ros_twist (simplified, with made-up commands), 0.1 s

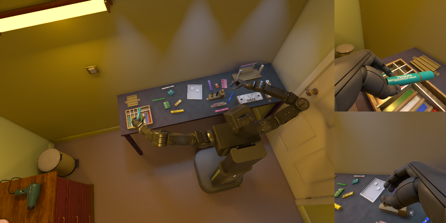R 450 -139 267, 0 82 -58, 100 0 0, 14, tips 13 26 104, 20 52 105, 5 52 106, -9 33 56, -18 33 50. L 433 662 118, 69 -21 -69, -29 -96 0, 9, tips 13 -23 105, 13 -52 106, 6 -38 53, -9 -36 47, -18 -36 43. Base. Camera -326 427 1586, 46 -1 -89, -19 -98 -8

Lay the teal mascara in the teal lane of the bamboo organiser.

right_twist: {linear: {x: 0.000, y: 0.000, z: 0.000}, angular: {x: 0.00, y: 0.00, z: 0.00}}
right_gripper: {position: 0.014}
right_thumb: {thumb_x: 0.000, thumb_y: 0.000, thumb_z: 0.000}
right_index: {index_x: 0.000, index_y: 0.000, index_z: 0.000}
right_middle: {middle_x: 0.000, middle_y: 0.000, middle_z: 0.000}
right_ring: {ring_x: 0.000, ring_y: 0.000, ring_z: 0.000}
right_little: {little_x: 0.000, little_y: 0.000, little_z: 0.000}
left_twist: {linear: {x: -0.015, y: 0.188, z: -0.061}, angular: {x: -0.03, y: -0.01, z: 0.62}}
left_gripper: {position: 0.000}
left_thumb: {thumb_x: 0.000, thumb_y: 0.000, thumb_z: 0.000}
left_index: {index_x: 0.000, index_y: 0.000, index_z: 0.000}
left_middle: {middle_x: 0.000, middle_y: 0.000, middle_z: 0.000}
left_ring: {ring_x: 0.000, ring_y: 0.000, ring_z: 0.000}
left_little: {little_x: 0.000, little_y: 0.000, little_z: 0.000}
cmd_vel: {linear: {x: 0.000, y: 0.000}, angular: {z: 0.00}}
